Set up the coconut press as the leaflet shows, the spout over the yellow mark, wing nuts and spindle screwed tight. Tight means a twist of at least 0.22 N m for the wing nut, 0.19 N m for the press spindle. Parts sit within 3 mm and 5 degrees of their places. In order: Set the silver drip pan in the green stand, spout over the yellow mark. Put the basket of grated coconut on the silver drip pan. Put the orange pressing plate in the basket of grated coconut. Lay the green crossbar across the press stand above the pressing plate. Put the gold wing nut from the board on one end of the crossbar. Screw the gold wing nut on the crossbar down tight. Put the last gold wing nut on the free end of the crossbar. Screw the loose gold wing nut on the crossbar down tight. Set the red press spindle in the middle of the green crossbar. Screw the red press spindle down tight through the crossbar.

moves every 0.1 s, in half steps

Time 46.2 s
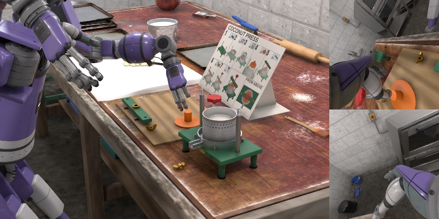C524 R461590519573561529509534406096t515488623i521606624m504606625r487607622e358589528 L513695709533594501497500600045t515483624i524423625m506424625r490460566e428654747

L514490539500514500500
L510496528500508500500
L506498517501504502500
L503500508
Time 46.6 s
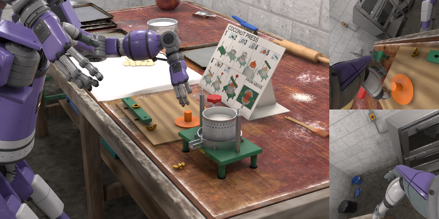C524 R461590519573561529509534406096t515488623i521606624m504606625r487607622e358589528 L514694715532595499503500600045t515483624i524423625m506424625r490460566e431653747

L501500502500502500500
hold
hold
hold
L502510499t500498500i500501500
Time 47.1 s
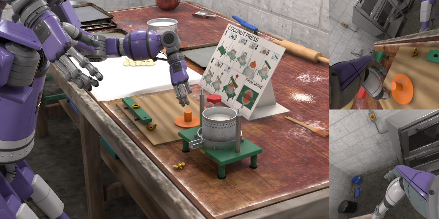C524 R461590519573561529509534406096t515488623i521606624m504606625r487607622e358589528 L514694715533595498504500600045t515483624i524423625m506424625r490460566e431653747

L506524500t501490499i499504500m500504499r500500499
L510540498t500497500i500501500m500501500r500500501
L513550500t501490499i500505500m500505500r500500498
L509552501t500503501i501500500m500500501r500500501
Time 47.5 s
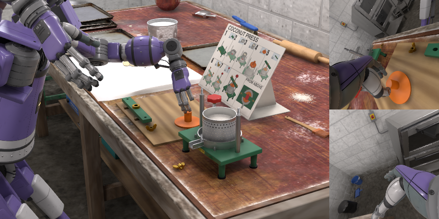C524 R461590519573561529509534406096t515488623i521606624m504606625r487607622e358589528 L516703715532595498504501600033t516475624i524427625m506427625r490460565e433656744

L506546500i500499500
L502532499i500498500r500500501
L500520500
L500510500t500501500
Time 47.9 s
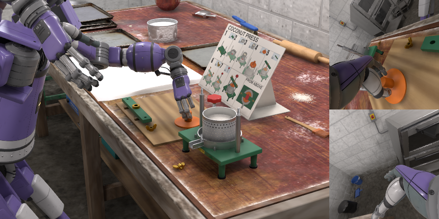C524 R461590519573561529509534406096t515488623i521606624m504606625r487607622e358589528 L517709715532595498504501600039t515480625i524426625m506426625r490460566e433658742

hold
hold
Lt500496500i500502500m500503500
Lt500495500i500504500m500505500
Lt500495500i500504500m500505500
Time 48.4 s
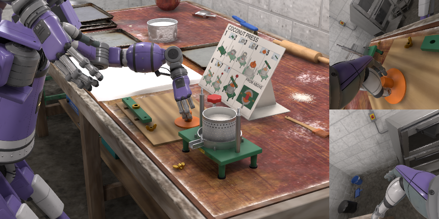C524 R461590519573561529509534406096t515488623i521606624m504606625r487607622e358589528 L517709715533595498504500600034t515477625i524428625m506429625r490460566e433659742

Lt500495500i500504500m500505500
Lt500496500i500504500m500505500
Lt500496500i500504500m500505500
Lt500495500i500504500m500505500
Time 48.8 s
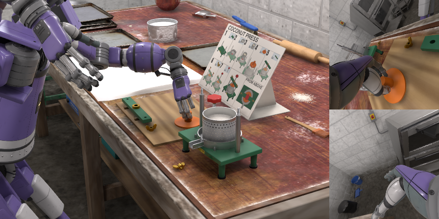C524 R461590519573561529509534406096t515488623i521606624m504606625r487607622e358589528 L517709715533595498504500600024t515473625i524433625m506434626r490460566e433659742

Lt499500500i500504500m500500499
Lt500498499i499500500m500502499
Lt501482494i499507498m500509496r500500498
Lt504467487i498514495m500516493r500500497
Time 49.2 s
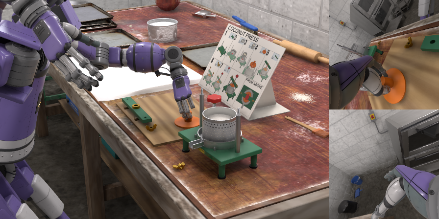C524 R461590519573561529509534406096t515488623i521606624m504606625r487607622e358589528 L517709715533595498504500600022t515472624i523434625m506436625r490460566e433659742

Lt504463484i498517494m499518492r500500497
Lr500500497
Li497517494r500500497
Lr500500497
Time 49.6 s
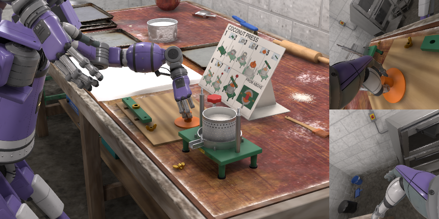C524 R461590519573561529509534406096t515488623i521606624m504606625r487607622e358589528 L517709715532595498504500600019t515470624i524435625m505436625r490460562e433659742

Lt503471488i498514495m500515494r500500497
Lr500499497
Lr500499497
L500494500i498515495
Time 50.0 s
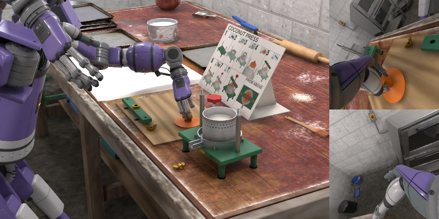C524 R461590519573561529509534406096t515488623i521606624m504606625r487607622e358589528 L517709715532595498504500600020t515470624i523434625m505436625r490459558e433659742

L500486500
L500468500r500499499
L500450500
L500430500t503470487i498516495m500516493r500498499
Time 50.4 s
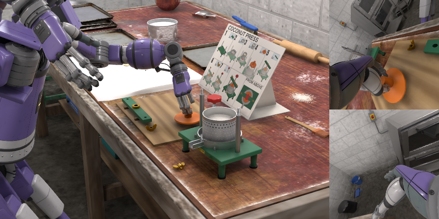C524 R461590519573561529509534406096t515488623i521606624m504606625r487607622e358589528 L517703715533595498504500600020t515470624i523435625m505436625r490458556e433657743

L500416500t503466485i498518494m500518492
L501404497t504462482i498520493m500519491
L500400496500498500500t504461480i497521492m500520490
L504396492
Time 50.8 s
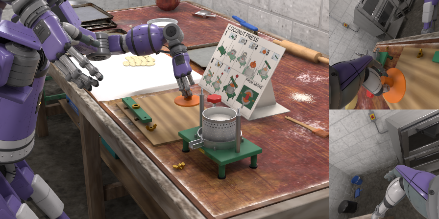C524 R461590519573561529509534406096t515488623i521606624m504606625r487607622e358589528 L517684714533594499503500600019t515469624i524435625m506436625r490456556e435650747

L505396485
L509398478
L511404466
L516410451
